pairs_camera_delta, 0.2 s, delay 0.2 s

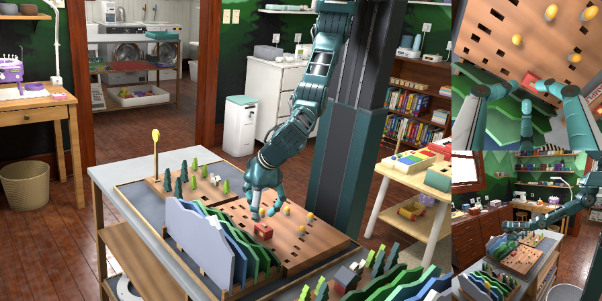R 91 162 1018, -3 91 42, 61 35 -71, 35, tips 0 -26 152, 22 13 151, -22 13 152. Base. Camera 645, 6 -92 -39

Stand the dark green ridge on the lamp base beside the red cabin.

position x=-26 y=+6 z=-16 rotation rx=-1.8 ry=-17.3 rz=-3.0 grip=-3 thumb thumb_x=+0 thumb_y=+2 thumb_z=+0 index index_x=-2 index_y=-1 index_z=+0 middle middle_x=+2 middle_y=-1 middle_z=+0 | base forward=+0 left=+0 turn_left=+0.0
